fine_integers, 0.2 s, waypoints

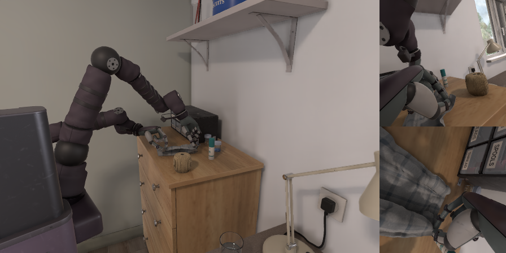R -55 -707 52, -72 10 -69, 41 -74 -54, 0, tips 19 30 140, 22 43 140, 7 38 66, -9 37 57, -23 35 52. L 17 -567 52, -68 -17 -71, 41 71 -57, 0, tips 15 -40 139, 15 -54 141, 7 -37 67, -9 -36 58, -23 -35 53. Camera -785 -61 410, 74 -62 -26, -64 -77 0
-5462,-70750,5181,-24377,-8764,9862,0,1915,2962,13981,2232,4321,14013,683,3788,6577,-897,3688,5718,-2347,3520,5228,1710,-56727,5236,-8288,-22887,5555,0,1534,-3972,13904,1481,-5428,14077,654,-3745,6665,-892,-3589,5803,-2254,-3546,5308

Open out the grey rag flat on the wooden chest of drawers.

-8034,-69539,4033,-25670,-9672,7712,8,1700,4735,13454,1857,3000,13333,686,3766,6603,-896,3692,5711,-2351,3525,5230,-1045,-55448,4027,-8957,-24770,4632,0,1553,-4589,13703,1595,-4614,13770,651,-3758,6616,-894,-3585,5811,-2248,-3515,5235
